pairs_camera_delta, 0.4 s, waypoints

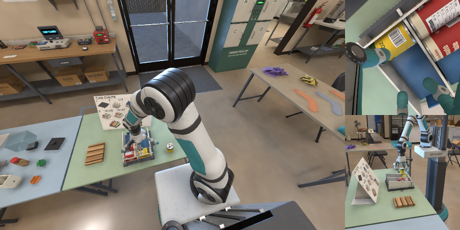R -218 195 800, 0 64 77, -26 -74 61, 65, tips 0 -40 147, 113 -36 129, 23 33 147, -24 33 147, -111 -36 131. Base. Camera 879, 0 -63 -77

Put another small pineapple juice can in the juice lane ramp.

position x=+11 y=-9 z=-11 rotation rx=+0.5 ry=+0.5 rz=-1.1 grip=+1 index index_x=+0 index_y=+0 index_z=+1 middle middle_x=+0 middle_y=+0 middle_z=+0 ring ring_x=+0 ring_y=+0 ring_z=+0 little little_x=-2 little_y=-1 little_z=-2 | base forward=+0 left=+0 turn_left=+0.0
